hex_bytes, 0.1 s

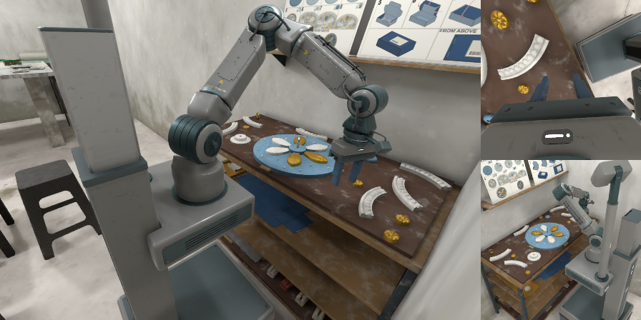R 305 357 540, 0 100 0, -96 0 -29, 48. Base. Camera 458, 1 49 87, 100 -2 0

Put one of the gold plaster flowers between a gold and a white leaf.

92A7C98177FE7FA739904800800800
